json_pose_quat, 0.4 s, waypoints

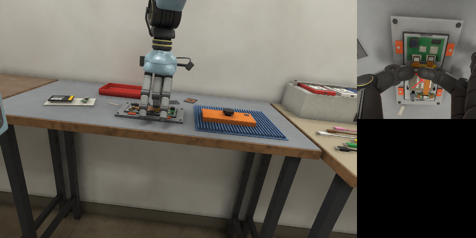R 537 -367 29, -1 0 -100, -97 24 1, 4, tips 0 -15 158, 30 107 171, 0 12 161, -30 100 174. Camera -128 -285 254, 90 -21 -37, -19 -98 10
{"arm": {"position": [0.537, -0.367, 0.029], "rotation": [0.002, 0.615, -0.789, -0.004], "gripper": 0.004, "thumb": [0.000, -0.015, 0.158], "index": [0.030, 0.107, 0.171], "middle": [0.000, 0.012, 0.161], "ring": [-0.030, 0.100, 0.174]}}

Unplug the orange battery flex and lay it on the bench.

{"arm": {"position": [0.538, -0.364, 0.037], "gripper": 0.001, "thumb": [0.000, -0.007, 0.153], "middle": [0.000, -0.002, 0.152], "ring": [-0.030, 0.098, 0.176]}}
